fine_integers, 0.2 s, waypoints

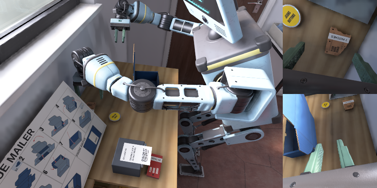R 618 -167 229, -11 76 -64, 99 13 -1, 30. L 680 189 108, -1 9 -100, 99 12 0, 101. Base. Camera 359 754 719, 9 -71 -70, -99 -16 4
61755,-16733,22856,-15732,-17835,-7267,2996,67996,18939,10762,-20388,-22945,-966,10087,0,0,0

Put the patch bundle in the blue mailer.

61667,-16782,22899,-15723,-17841,-7270,2996,67926,18875,10819,-20390,-22951,-987,10087,1650,1179,-298
